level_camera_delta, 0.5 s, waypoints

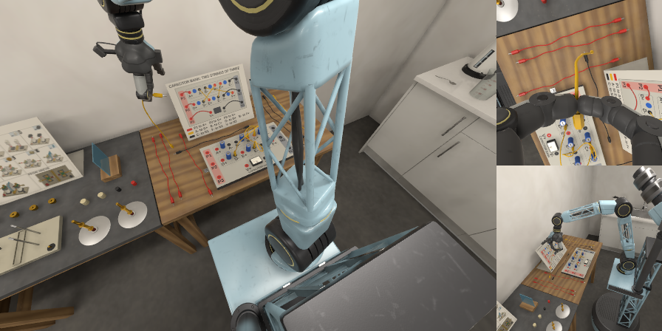R -340 391 561, -18 98 4, -14 -7 99, 0, tips 0 -13 158, 30 126 155, 0 7 161, -30 120 161. Base. Camera 789, 0 83 56, 100 0 0

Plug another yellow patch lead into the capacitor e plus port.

R558556504499484501501t500508495i500500500m500487492r500505495 B500500500
